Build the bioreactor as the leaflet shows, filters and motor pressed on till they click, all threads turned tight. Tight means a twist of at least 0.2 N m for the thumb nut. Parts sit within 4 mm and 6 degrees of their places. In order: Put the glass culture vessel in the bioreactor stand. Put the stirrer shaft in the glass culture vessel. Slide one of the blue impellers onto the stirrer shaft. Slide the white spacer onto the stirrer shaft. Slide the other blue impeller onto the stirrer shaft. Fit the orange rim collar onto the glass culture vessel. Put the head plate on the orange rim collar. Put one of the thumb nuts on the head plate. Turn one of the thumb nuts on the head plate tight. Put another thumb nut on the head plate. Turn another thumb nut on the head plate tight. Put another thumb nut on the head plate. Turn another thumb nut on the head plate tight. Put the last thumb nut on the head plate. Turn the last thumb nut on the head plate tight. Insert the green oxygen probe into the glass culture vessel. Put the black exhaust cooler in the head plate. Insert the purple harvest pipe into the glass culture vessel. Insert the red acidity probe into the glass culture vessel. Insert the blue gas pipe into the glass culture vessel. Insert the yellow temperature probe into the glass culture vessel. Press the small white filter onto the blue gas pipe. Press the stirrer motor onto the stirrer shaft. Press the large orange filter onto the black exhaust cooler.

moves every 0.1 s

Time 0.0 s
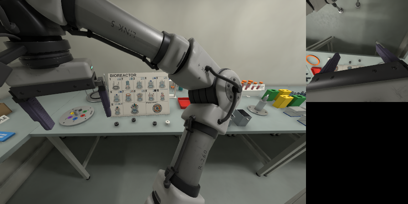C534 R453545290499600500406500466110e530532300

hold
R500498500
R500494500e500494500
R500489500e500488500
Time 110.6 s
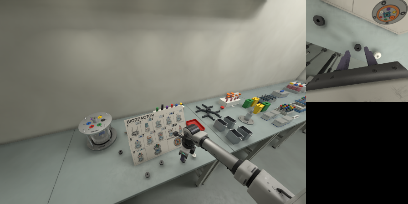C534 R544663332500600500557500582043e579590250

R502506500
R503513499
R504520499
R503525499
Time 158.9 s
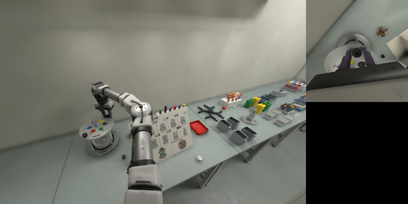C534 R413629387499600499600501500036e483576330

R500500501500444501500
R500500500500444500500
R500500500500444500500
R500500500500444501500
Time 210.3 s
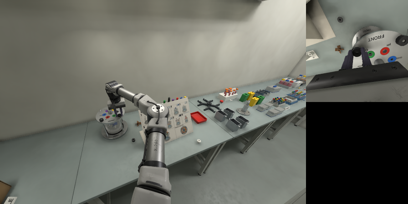C534 R433628390499600500403499477024e500577330

R501500500501555499500
R501500500501556499500e499502501
R501500500500557499500
R500500500500557500500
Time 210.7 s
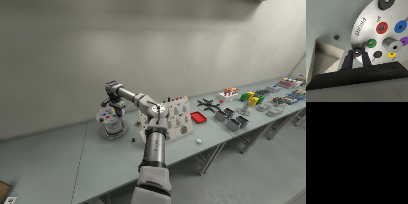C534 R433628390499600500418500557024e500578330

R500500500500556499500
R500500500500556499500
R500500500500556499500
R500500501501557499500
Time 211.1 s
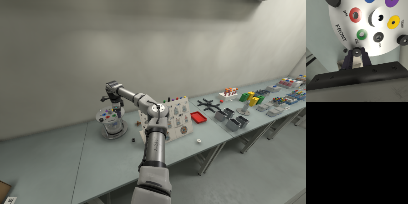C534 R433628390499600500487500599025e500577330

R500500501501557499500
R500500501501556500500
R500500501501556500500
R500500501501557499500
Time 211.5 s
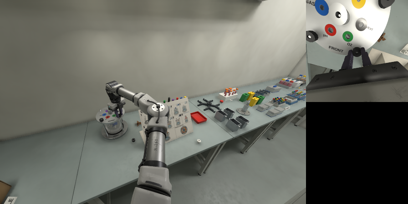C534 R433629390499600499565501576024e500576330

R500500501501557499500
R500500502501556499500
R500500502501556499500
R500500502501557499500
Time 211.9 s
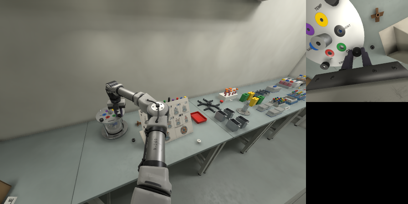C534 R433629390499600499600501503024e500575330

R500500502501557499500
R501500502501556499500
R501500502501556499500
R501500502501557499500
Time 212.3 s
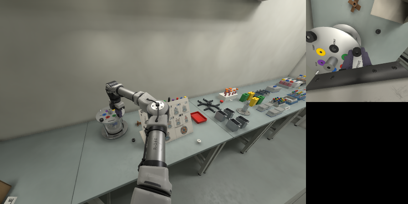C534 R433629390499600500569501428024e500573329

R501500502500557498500
R501500501500556498500
R502500501500556499500
R502500501501554499511e500498500
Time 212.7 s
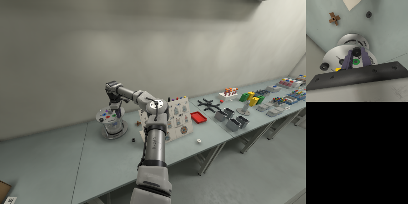C534 R433629390499600500494500400025e500571329

R502500501500541499500
R502500501500525499500
R502500501500505499500
R500500500500487500500
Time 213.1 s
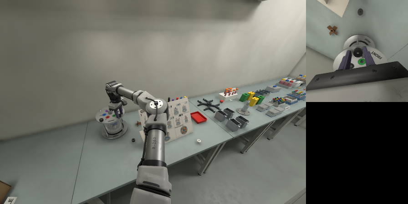C534 R433629390500600500468500405036e499571329

R499500499500467500500
R500500500500451500500
R500500500499445500500
R500500500499444500500
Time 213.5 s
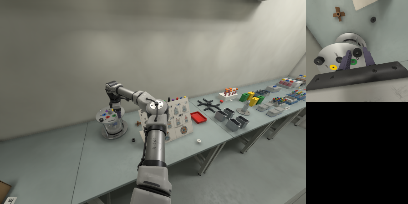C534 R433629390500600500537500407036e499572329

R499500500500443501500
R500500500500443501500
R500500500500444500500
R500500500500444500500
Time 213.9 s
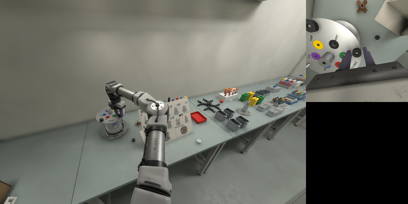C534 R433629390500600500594500465036e500573329

R499500500499444500500
R500500500499444500500
R500500500500444500500
R500500500500444501500
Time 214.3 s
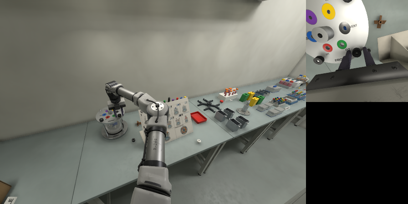C534 R433629390500600500589500546036e500574330

R500500500499443501500
R500501500500443500500
R500500500500444500500
R500500500500444500500
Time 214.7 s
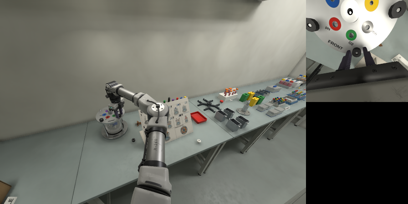C534 R433629390500600500525500597036e500575330

R500500500500444500500
R500500500499444500500
R500500500499444500500
R500500500500443501500
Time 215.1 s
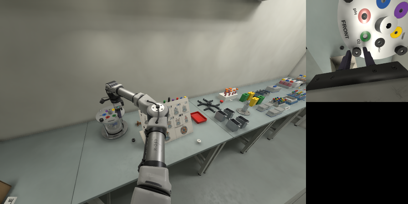C534 R433629390500600500445500584036e500576330

R500500500500443501500
R500500500499444500500
R500500500499444500500
R500500500500444500500
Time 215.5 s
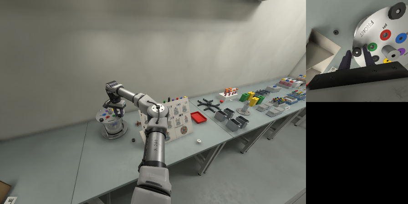C534 R433629390499600500401500515036e500577330

R500500500500444500500
R500500500500446500485e499505501
R500500500500459500500
R500500500500474500500
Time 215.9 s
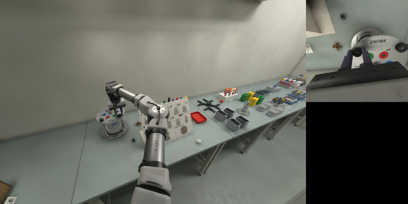C534 R433629390500600500414500449025e500578330

R500500500500488500500
hold
hold
R500500501500500500500
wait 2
R501500501500508500500
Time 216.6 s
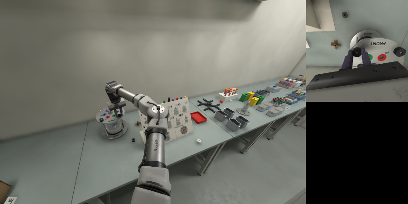C534 R433629390500600500417500444025e500578330

R501500501500518500500
R501500501500533500500
R500500501500547500500
R500500501500554500500
